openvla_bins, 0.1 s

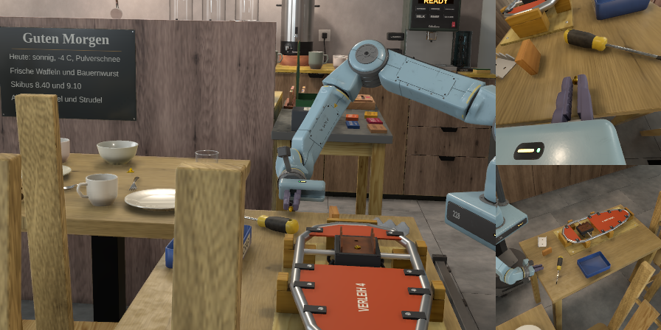R 92 88 1613, -12 45 -89, -99 -5 11, 9. Base. Camera 445, 2 -98 -21

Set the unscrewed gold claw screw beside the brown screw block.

128 129 128 128 128 128 0 128 128 128
